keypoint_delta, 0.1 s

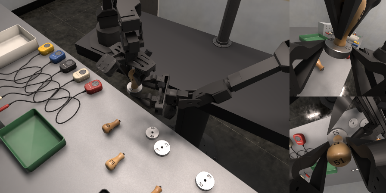R -36 542 524, 1 100 -2, 73 -2 -69, 37. L -34 580 522, -98 1 21, 21 0 98, 51. Camera 756, 0 76 65, 100 1 0

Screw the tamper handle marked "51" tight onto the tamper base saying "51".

R500500500487500480512500520 L500500500498500490502500510
